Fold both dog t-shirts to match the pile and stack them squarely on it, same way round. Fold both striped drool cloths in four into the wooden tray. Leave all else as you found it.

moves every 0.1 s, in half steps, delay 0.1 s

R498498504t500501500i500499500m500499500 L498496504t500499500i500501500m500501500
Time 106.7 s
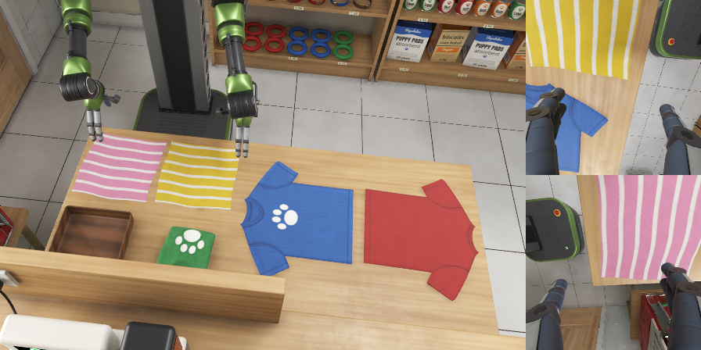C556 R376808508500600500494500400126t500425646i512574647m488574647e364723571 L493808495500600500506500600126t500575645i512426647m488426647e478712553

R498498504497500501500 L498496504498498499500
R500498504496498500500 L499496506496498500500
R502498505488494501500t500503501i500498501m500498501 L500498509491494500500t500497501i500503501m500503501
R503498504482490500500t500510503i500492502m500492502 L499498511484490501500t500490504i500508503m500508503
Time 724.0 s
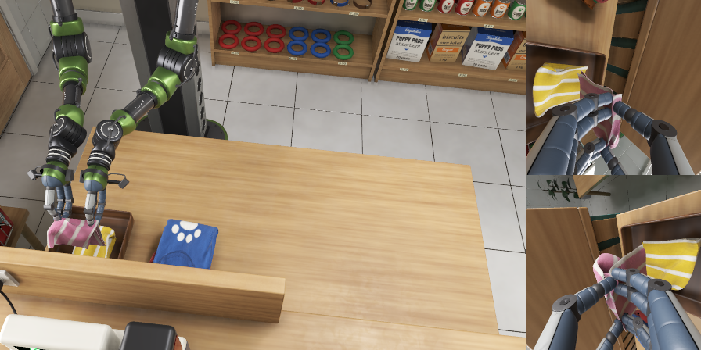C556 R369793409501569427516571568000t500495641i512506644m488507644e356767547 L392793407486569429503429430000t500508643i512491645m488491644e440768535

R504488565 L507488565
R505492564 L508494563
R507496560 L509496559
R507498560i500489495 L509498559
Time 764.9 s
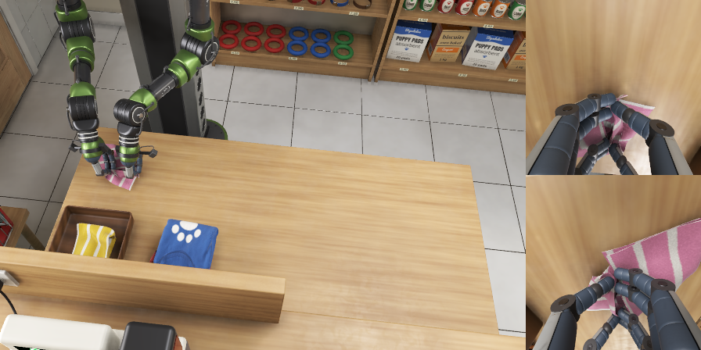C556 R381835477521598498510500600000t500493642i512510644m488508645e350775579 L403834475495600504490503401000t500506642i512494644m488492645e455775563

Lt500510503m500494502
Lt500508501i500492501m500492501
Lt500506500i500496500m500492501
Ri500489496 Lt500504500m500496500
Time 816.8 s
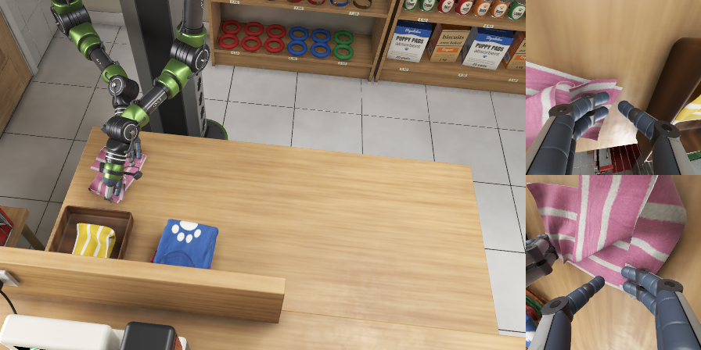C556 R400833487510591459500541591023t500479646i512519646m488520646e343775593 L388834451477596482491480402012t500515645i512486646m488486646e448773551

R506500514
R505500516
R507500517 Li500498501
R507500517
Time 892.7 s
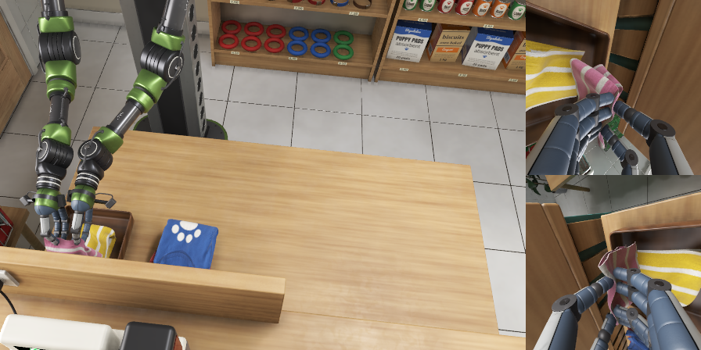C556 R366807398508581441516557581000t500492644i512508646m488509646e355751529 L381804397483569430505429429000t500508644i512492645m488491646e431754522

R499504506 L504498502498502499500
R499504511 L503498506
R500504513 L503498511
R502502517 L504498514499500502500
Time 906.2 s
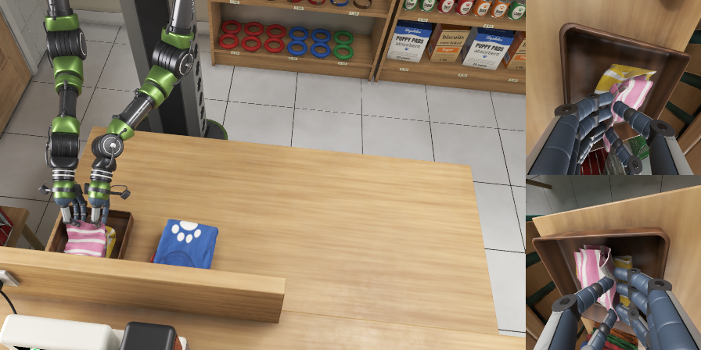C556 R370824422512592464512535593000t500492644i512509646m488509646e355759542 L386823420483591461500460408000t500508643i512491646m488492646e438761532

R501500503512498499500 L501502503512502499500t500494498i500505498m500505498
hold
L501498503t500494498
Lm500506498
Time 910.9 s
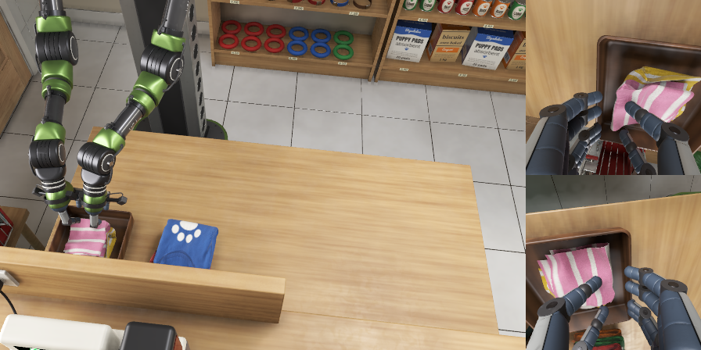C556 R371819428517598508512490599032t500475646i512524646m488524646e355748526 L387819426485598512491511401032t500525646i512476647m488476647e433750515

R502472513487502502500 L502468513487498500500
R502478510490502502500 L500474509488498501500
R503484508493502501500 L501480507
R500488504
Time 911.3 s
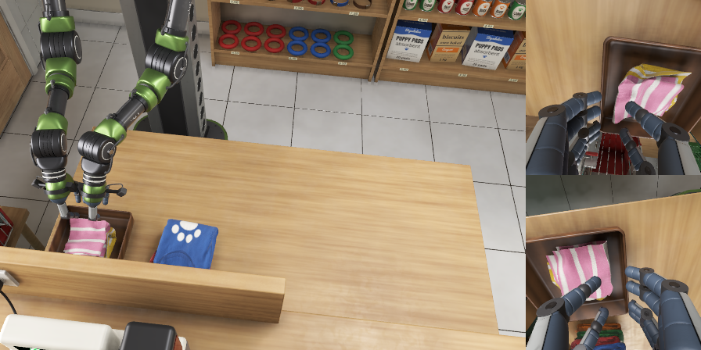C556 R371815429516599501513497599033t500474646i512525646m488525646e355753532 L387814428485599505492504400033t500525646i512475647m488475647e435755521

hold
hold
R501498503
hold
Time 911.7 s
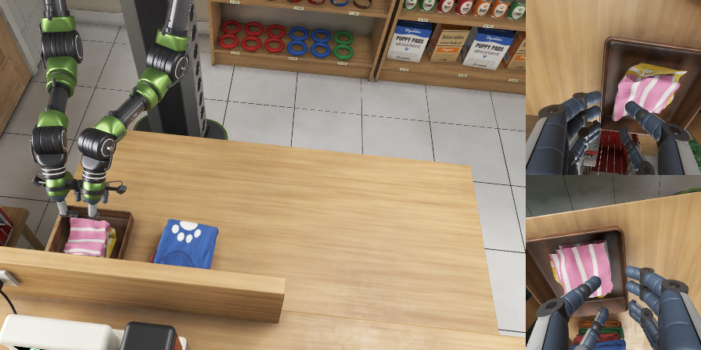C556 R371814430516599499514498599033t500474646i512525646m488525646e355754534 L387813428485599503493502400033t500525646i512475647m488475647e435755522

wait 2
R500494504t500499500i500501500m500501500 L502494505497500501500t500501500i500499500m500499500
R499490506497500501500t500497500i500503500m500503500 L503490506t500503500i500497500m500497500
R496480512 L505480512
R494472515495500502500t500496500i500504500m500504500 L506472514496500500500t500504500i500497500m500497500
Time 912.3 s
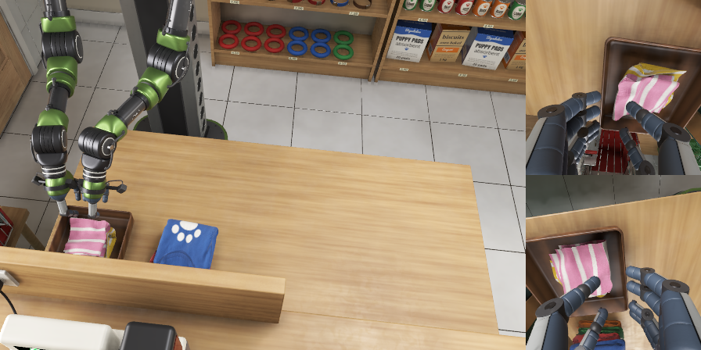C556 R371813430516599499514499599037t500472646i512526647m488526647e355754534 L387812429484599502493501400036t500527646i512474647m488474647e435756523

R492464519t500497500i500504500m500504500 L509464518496498500500t500504500i500496500m500496500
R491460522495500502500t500496500i500504500m500504500 L511460522493498501500
R489456526493500501500t500496500i500504500m500504500 L514458525t500504500i500495500m500495500
R490458528t500496500i500504500m500504500 L515458528493500501500
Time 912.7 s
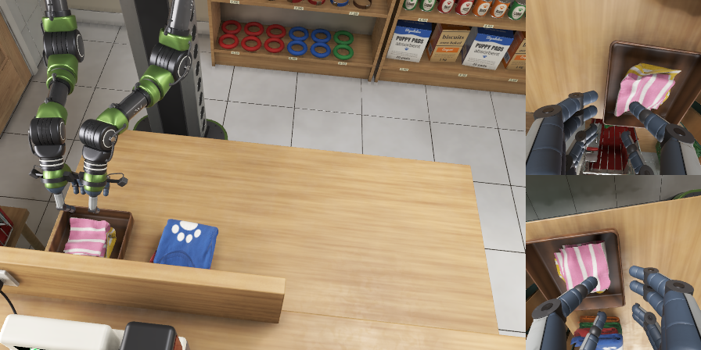C556 R370808432515599496514502599045t500468646i512531647m488530647e354757538 L388807431484599499494498400044t500531646i512470647m488470647e437758526

R489460530493502501500t500496500i500504500m500505500 L515460528t500505500i500495500m500495500
R490464531t500496500i500504500 L515464528494500499500
R490470531495502502500t500496500i500505500m500504500 L516470529496498500500t500505500i500495500m500495500
R491474534t500496500m500504500 L520474531496498500500
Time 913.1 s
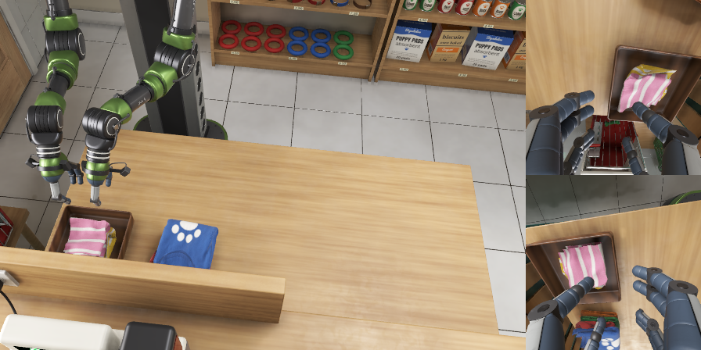C556 R368802437515599493515505599054t500464646i512535647m488535647e353760543 L390801435484599496494495400054t500536646i512465647m488465647e439760530

R490476536496500500500t500495500i500505500m500505500 L523478534496498500500t500505500i500495500m500495500
R489478542496502500500 L526480536496498500500
R489478546495502502500t500495500i500505500m500505500 L530480541496498500500t500505500i500495500m500495500
R489480551 L533480545496496500500
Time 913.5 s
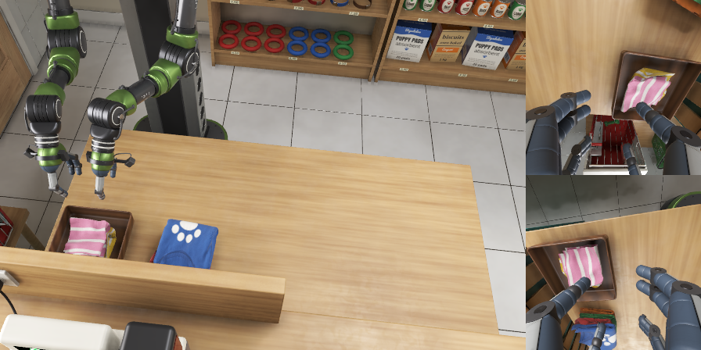C556 R367799442515598490515507599064t500459646i512540647m488540647e353762548 L394798440484599494495493400064t500541646i512460647m488460647e442763536

R488478553496502503500t500495500i500506500m500506500 L538480547496496498500t500505500i500494500m500494500
R488480557496504503500i500504500m500504500 L539482550495494497500i500496500m500496500
R486480561496504503500t500494500i500506500m500506500 L543482552495494497500t500506500i500494500m500494500
R487480563496504503500t500496500i500504500m500504500 L544482555495494497500i500496500m500496500
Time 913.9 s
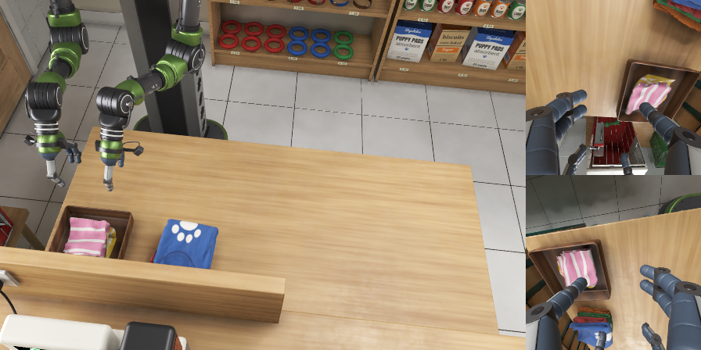C556 R365796450513598488517510598075t500454646i512545647m488545647e352765556 L400795447485598491497490401074t500546646i512455647m488455647e445766543

R488480566496504503500t500494500i500506500m500506500 L547482556496494498500t500506500i500494500m500494500
R487480568495504504500 L550482560496494498500
R488482570495504504500t500494500i500506500m500506500 L552482561496494498500t500506500i500494500m500494500
R488482570497504505500 L552482561495492497500
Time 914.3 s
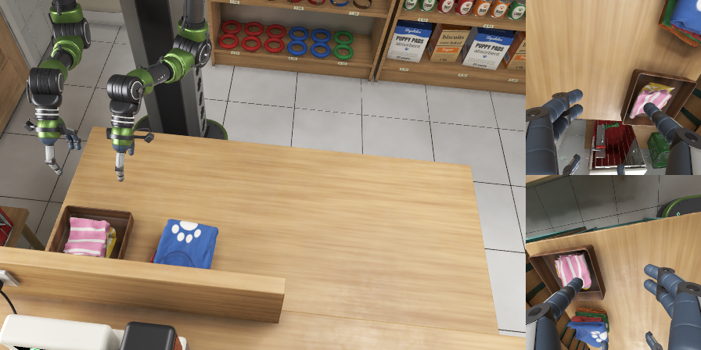C556 R362793459511598485518513597086t500448646i512551647m488551647e351768565 L407792455486598488500488401086t500552646i512449647m488449647e450768551

R488482570498506504500t500494500i500506500m500506500 L553484562496492495500t500506500i500494500m500494500
R488482570496506503500 L553484562496492495500i500495500
R487482572496506503500t500494500i500506500m500506500 L553486562497492496500t500506500i500494500m500494500
R487484572496504503500 L553486562496492498500i500495500m500495500
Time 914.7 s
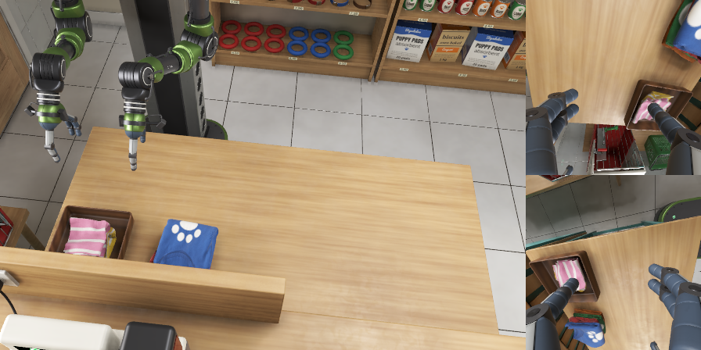C556 R360790470509598483521515597099t500442646i512557647m488557647e350769575 L415790464489598485504485401098t500558646i512443647m488443647e455770561

R487484572498504504500t500495500i500506500m500506500 L553486562497492496500t500505500i500495500m500494500
R488486570498504504500t500496500i500505500m500505500 L552486561497494496500t500505500i500495500m500495500
R489486569498504504500t500495500i500505500m500505500 L551486558497494496500t500505500i500495500m500495500
R488486566497504505500t500495500i500504500m500504500 L550488556497494496500t500505500i500495500m500495500
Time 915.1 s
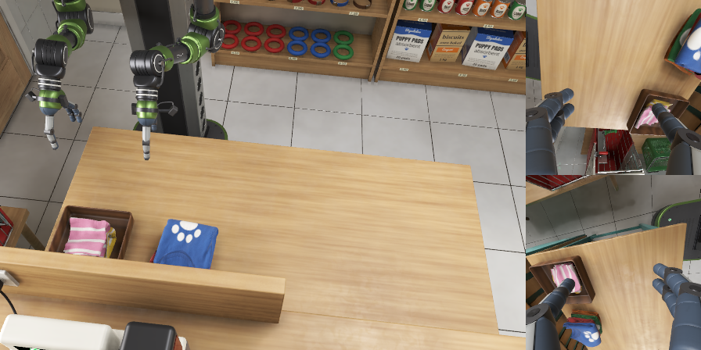C556 R358788481507598481523517596111t500436646i512564647m488564647e349770586 L423788473490598483508483402112t500565646i512436647m488436647e460770571

R489486564497504505500t500496500i500504500m500504500 L548488555497492496500
R490488562498504504500t500496500i500504500m500504500 L547490552497492496500t500504500i500496500m500496500
R490488558498504504500 L544490550497494496500
R492490554498504504500t500497500i500503500m500503500 L543490547497494496500t500504500i500497500m500497500
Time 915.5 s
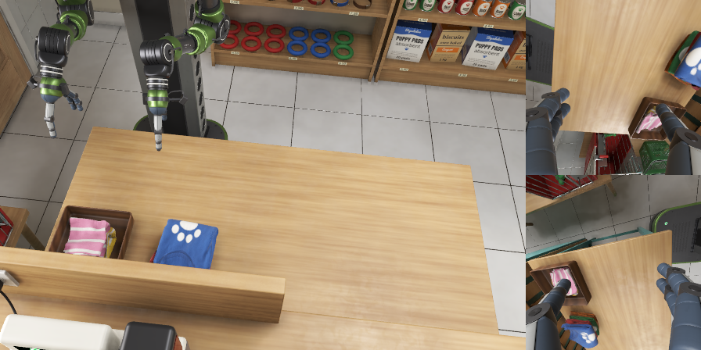C556 R356786490504598480525519595122t500430646i512569647m488569647e347769596 L430786481493598481511482402122t500570646i512431647m488431647e464769581

R492490550498504504500 L538490545497494496500i500498500
R493492548t500497500i500503500m500503500 L535492541t500502500i500498500m500498500
R494492542499504502500 L531494536498496499500t500501500
R494494537t500498500 L528494533498496499500t500501500i500498500m500498500
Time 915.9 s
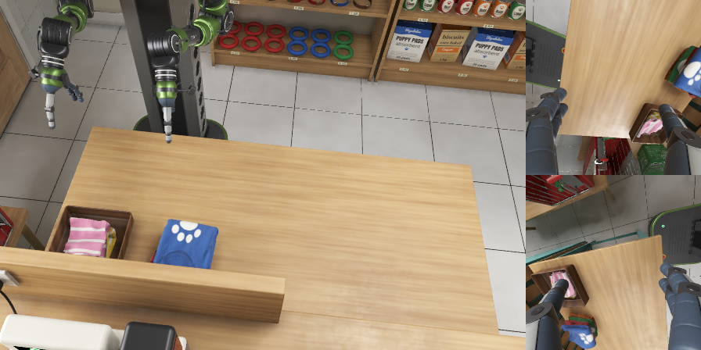C556 R355785498502598479526520594126t500426646i512573647m488573647e346768604 L436785488495598480514480403126t500574646i512428647m488428647e467767589

R495494531499502502500 L524496528498496499500t500501500
R495494527499502502500 L520494522
R496496520 L516496517
R497498514 L510498512499498497500
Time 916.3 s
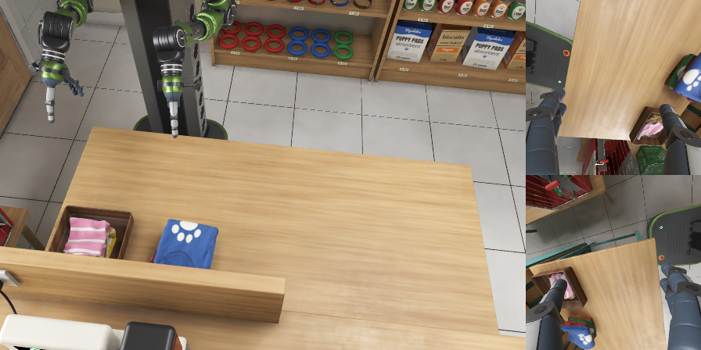C556 R354784502501598478527521594126t500425646i512573647m488573647e345767609 L440784492496598479515479403126t500575646i512426647m488426647e469765595

hold
L503500504
L502500501500500500500
hold
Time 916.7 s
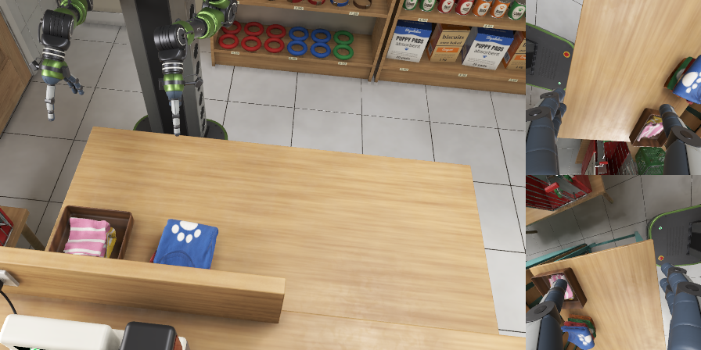C556 R354784504501598478527521594126t500425646i512573647m488573647e344766611 L441784493497598478516479403126t500575646i512426647m488426647e470764597

hold
hold
hold
hold
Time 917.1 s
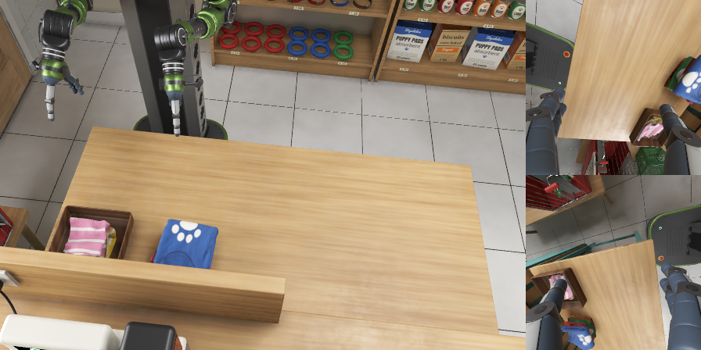C556 R354784504501598478527521594126t500425646i512573647m488573647e344766611 L441784493496598478516479403126t500575646i512426647m488426647e469764597

hold
hold
hold
hold
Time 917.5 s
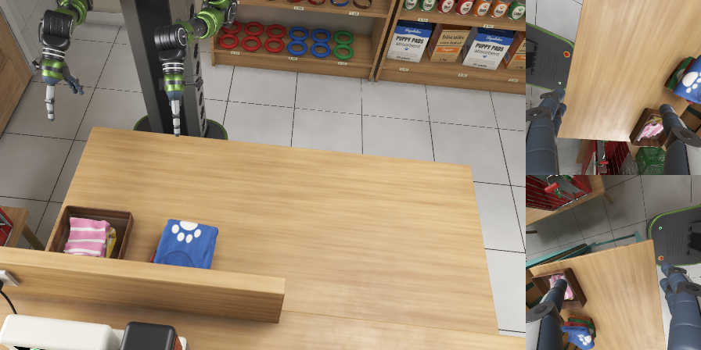C556 R354784504501598478527521594126t500425646i512573647m488573647e344766611 L441784493496598478516479403126t500575646i512426647m488426647e469764597

done
